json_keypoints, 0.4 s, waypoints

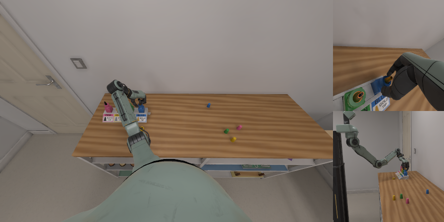R 687 260 123, 0 0 -100, 66 -75 0, 23, tips 19 27 148, 21 84 150, 9 54 84, -14 50 75. Base. Head 5 50. Camera 106 7 758, 64 5 -77, 8 -100 0
{"arm": {"points": [686.5, 259.7, 243.4, 672.4, 276.0, 123.4, 700.7, 243.6, 123.4], "thumb": [18.7, 26.8, 148.4], "index": [20.7, 83.8, 149.6], "middle": [8.5, 54.1, 83.9], "ring": [-14.1, 49.6, 74.6]}, "base": [0.0, 0.0, 0.000], "head": [0.080, 0.879]}

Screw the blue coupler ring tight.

{"arm": {"points": [686.5, 259.4, 243.0, 677.5, 269.8, 123.1, 695.6, 249.1, 123.0], "thumb": [-1.8, 37.6, 147.7], "index": [41.9, 73.0, 148.8], "middle": [8.5, 54.0, 83.1], "ring": [-14.2, 49.6, 73.8]}, "base": [0.1, 0.0, 0.000], "head": [0.082, 0.880]}
